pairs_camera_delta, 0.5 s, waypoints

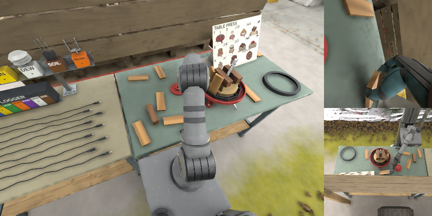R 187 -247 876, 47 33 82, -38 -76 53, 29, tips 13 11 104, 12 67 105, 5 37 57. Base. Camera 638, 0 -57 -82

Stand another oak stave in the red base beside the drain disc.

position x=+17 y=-61 z=-77 rotation rx=-1.0 ry=-1.8 rz=+1.7 grip=-15 thumb thumb_x=+0 thumb_y=+7 thumb_z=-1 index index_x=+1 index_y=-6 index_z=-1 middle middle_x=+0 middle_y=+0 middle_z=-1 | base forward=+0 left=+0 turn_left=+0.0
